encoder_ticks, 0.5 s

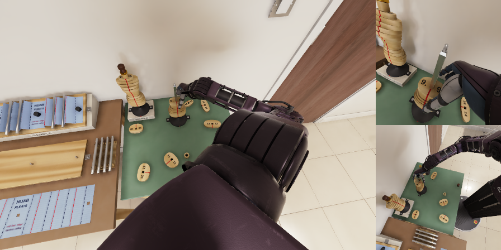R joints -19 50 8 113 30 -52 67, 422 -364 176, 27 33 -91, 77 -63 0, 52, tips 13 -5 105, 13 84 105, 5 36 58, -9 34 51, -18 33 46. Torso joints 767. Base. Head -49 61. Camera 93 -53 731, 32 -37 -87, -76 -65 0
1830,2620,2139,3329,2394,1458,2807,52,13,-5,105,13,84,105,5,36,58,-9,34,51,-18,33,46,767,0,0,2048,1488,2738

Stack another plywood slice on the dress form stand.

1572,2635,2345,3560,2420,1424,2800,52,12,-4,105,13,83,105,5,37,62,-9,34,55,-18,33,47,767,0,0,2048,1490,2738
